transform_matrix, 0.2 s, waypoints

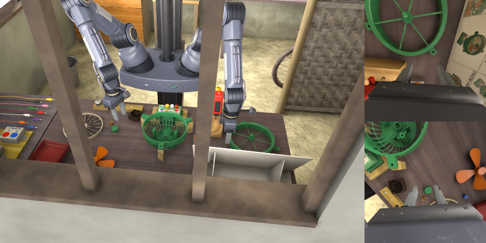R 416 -158 118, 4 11 -99, 90 -44 -1, 40. L 465 339 93, 0 0 -100, 100 0 0, 65. Base. Camera 1463 226 1085, -73 -7 -68, -10 99 1
right matrix: 0.439 0.897 0.044 0.416 0.891 -0.441 0.108 -0.158 0.116 -0.008 -0.993 0.118; gripper: 0.040
left matrix: 0.000 1.000 0.002 0.465 1.000 0.000 -0.002 0.339 -0.002 0.002 -1.000 0.093; gripper: 0.065
base: 0.000 0.000 0.000

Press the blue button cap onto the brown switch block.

right matrix: 0.435 0.898 0.070 0.447 0.886 -0.440 0.145 -0.199 0.161 -0.001 -0.987 0.116
left matrix: -0.004 1.000 0.000 0.465 1.000 0.004 0.006 0.339 0.006 0.000 -1.000 0.093
base: 0.000 -0.001 0.000
